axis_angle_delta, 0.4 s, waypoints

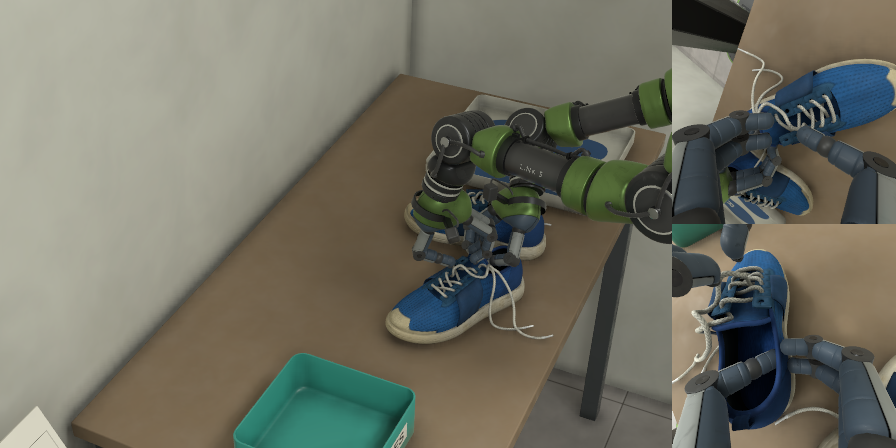R 484 17 55, 37 55 -75, 83 -56 0, 0, tips 0 -10 129, 12 5 129, -12 9 131. L 480 89 109, -31 -17 -93, 81 46 -36, 23, tips 0 21 129, 12 -18 130, -12 -19 130. Base. Camera 23 1438 1213, 37 -72 -59, -89 -45 -1

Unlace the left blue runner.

right position: -0.1 -0.1 -0.7; rotation: -0.05 -0.83 -0.56 0.2; gripper: 0.1; thumb: 0.0 1.5 -1.1; index: 0.0 -1.0 -0.6; middle: 0.0 -1.3 -0.8
left position: 4.9 1.6 1.4; rotation: -0.13 0.15 0.98 30.4; gripper: 3.4; thumb: 0.0 0.5 0.1; index: 0.0 -0.7 0.1; middle: 0.0 -0.6 0.0
base: 0.0 0.0 0.0
